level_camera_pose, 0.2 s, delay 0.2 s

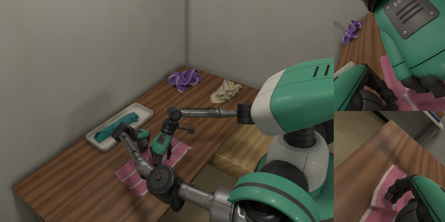R -45 883 756, 2 100 2, -62 3 -78, 47, tips 15 16 124, 24 78 125, 7 78 125, -10 41 66, -21 39 60. L -133 879 831, 1 100 3, -54 3 -84, 0, tips 13 -35 125, 20 -47 125, 7 -48 126, -10 -43 56, -22 -42 51. Base. Camera 1708, -2 62 78, 100 4 0
R489721439502600502438503422047t500500500i500500500m500500500r500500500l500500500 L467720458501600503446503416000t500500500i500500500m500500500r500500500l500500500 B500500500

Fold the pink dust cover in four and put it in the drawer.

R489725439i501500501 Lt506469486i500512495m497515491l501501501
